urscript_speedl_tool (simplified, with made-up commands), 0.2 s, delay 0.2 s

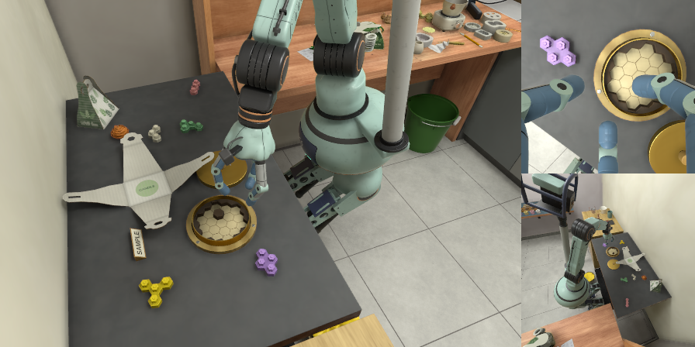R -35 553 494, -16 96 -25, -56 12 82, 47, tips 0 -31 147, 27 16 146, -27 16 147. Base. Camera 706, 0 71 70, 100 0 0

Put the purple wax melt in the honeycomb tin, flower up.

speedl(in_tool([-0.029, -0.136, 0.134, -0.28, -0.47, 0.15]), a=5)
rq_move(170)
set_thumb([0.000, 0.000, 0.000])
set_index([0.000, 0.000, 0.000])
set_middle([0.000, 0.000, 0.000])
set_base([0.000, 0.000, 0.00])
